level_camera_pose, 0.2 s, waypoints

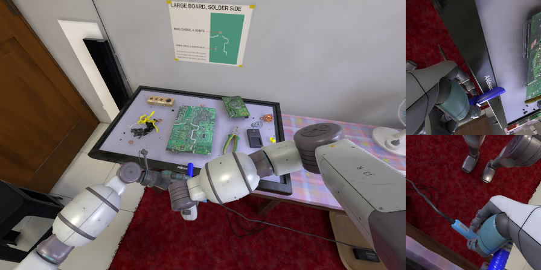R -41 792 240, 8 73 68, -10 68 -73, 13, tips 20 42 153, 30 74 154, 7 76 155. L -70 706 295, 100 -1 -2, -1 -100 -1, 24, tips 21 -36 153, 30 -83 154, 6 -77 155. Base. Head 0 52. Camera 1315, 0 78 62, 100 0 0
R490698310508573568490568427013t500500500i500500500m500500500 L482676324600499498499400499024t500500500i500500500m500500500 B500500500 E500500

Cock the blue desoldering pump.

R490698312509576564489565424000t505530488i499482493m500489495 L482677324600500498499400499009t500496499i500501500m500502500
